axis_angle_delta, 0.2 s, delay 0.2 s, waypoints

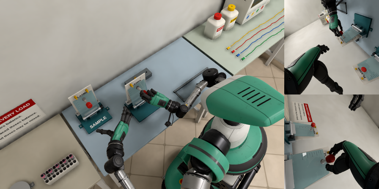R 502 59 189, 95 -19 -25, 31 67 68, 35, tips 15 22 125, 23 72 126, 6 72 125, -10 41 64, -22 39 58. L 469 327 327, 95 -18 -25, 19 98 1, 96, tips 15 27 114, 21 -121 115, 4 -122 115, -13 -122 112, -28 -117 92. Base. Camera 79 531 1201, 36 -38 -85, -76 -65 -3

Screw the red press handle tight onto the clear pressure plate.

right position: 0.0 0.0 0.0; rotation: -0.94 0.19 0.27 25.6; gripper: 3.5; thumb: 0.0 0.0 0.0; index: 0.0 0.0 0.0; middle: 0.0 -0.1 0.0; ring: 0.0 0.0 0.1; little: 0.0 0.0 0.0
left position: 0.0 0.0 0.0; thumb: 0.0 0.1 -0.1; index: 0.0 0.0 0.0; middle: 0.0 0.0 0.0; ring: 0.0 0.0 0.0; little: 0.0 -0.2 -0.1
base: 0.0 0.0 0.0
